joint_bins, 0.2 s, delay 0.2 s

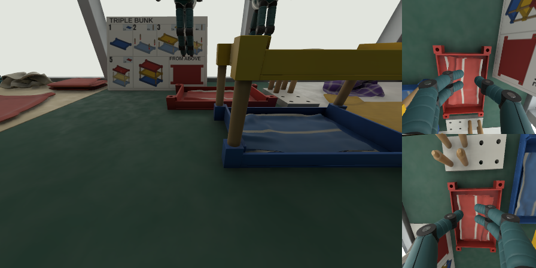R joints 116 46 -72 58 -88 94 37, 656 -158 153, 6 0 -100, -100 -2 -6, 20, tips 0 -19 146, 12 18 146, -12 17 147. L joints 123 30 -82 47 -81 90 41, 653 39 149, 7 0 -100, 100 -3 7, 19, tips 0 19 146, 12 -18 147, -12 -18 147. Torso joints 398. Base. Head 0 32. Camera 187 0 146, 85 0 -53, 0 -100 0

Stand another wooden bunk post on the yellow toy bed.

127 131 128 126 130 130 117 58 128 128 128 128 128 128 128 128 128 127 128 129 126 128 130 100 49 128 128 128 128 128 128 128 128 128 128 128 128 128 128 128
